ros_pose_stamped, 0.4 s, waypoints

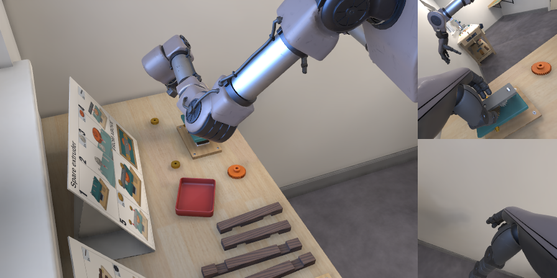R 636 -9 973, 0 0 -100, 100 0 0, 96, tips 15 -12 123, 26 105 124, 5 106 125, -16 106 122, -40 102 103. L 426 388 951, 0 0 -100, -17 98 0, 37, tips 15 -21 124, 23 -72 125, 5 -72 125, -11 -40 66, -27 -38 59. Base. Camera -570 559 1720, 75 -15 -65, -20 -98 0
right_pose: {position: {x: 0.6356, y: -0.0088, z: 0.9726}, orientation: {x: 0.707, y: 0.707, z: 0.000, w: 0.000}}
right_gripper: {position: 0.0960}
right_thumb: {thumb_x: 0.0150, thumb_y: -0.0121, thumb_z: 0.1231}
right_index: {index_x: 0.0259, index_y: 0.1054, index_z: 0.1244}
right_middle: {middle_x: 0.0050, middle_y: 0.1063, middle_z: 0.1253}
right_ring: {ring_x: -0.0161, ring_y: 0.1062, ring_z: 0.1217}
right_little: {little_x: -0.0397, little_y: 0.1020, little_z: 0.1032}
left_pose: {position: {x: 0.4258, y: 0.3885, z: 0.9506}, orientation: {x: 0.087, y: -0.996, z: 0.002, w: 0.001}}
left_gripper: {position: 0.0366}
left_thumb: {thumb_x: 0.0146, thumb_y: -0.0208, thumb_z: 0.1240}
left_index: {index_x: 0.0228, index_y: -0.0723, index_z: 0.1253}
left_middle: {middle_x: 0.0050, middle_y: -0.0724, middle_z: 0.1252}
left_ring: {ring_x: -0.0113, ring_y: -0.0403, ring_z: 0.0661}
left_little: {little_x: -0.0271, little_y: -0.0379, little_z: 0.0592}
base: {forward: 0.0000, left: 0.0000, turn_left: 0.000}

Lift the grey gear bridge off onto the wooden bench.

right_pose: {position: {x: 0.6357, y: -0.0091, z: 0.9726}, orientation: {x: 0.707, y: 0.707, z: 0.000, w: 0.000}}
left_pose: {position: {x: 0.4258, y: 0.3886, z: 0.9497}, orientation: {x: 0.088, y: -0.996, z: 0.002, w: 0.001}}
left_gripper: {position: 0.0277}
left_thumb: {thumb_x: 0.0146, thumb_y: -0.0248, thumb_z: 0.1240}
left_index: {index_x: 0.0228, index_y: -0.0673, index_z: 0.1253}
left_middle: {middle_x: 0.0050, middle_y: -0.0674, middle_z: 0.1252}
left_ring: {ring_x: -0.0114, ring_y: -0.0402, ring_z: 0.0662}
left_little: {little_x: -0.0274, little_y: -0.0378, little_z: 0.0593}
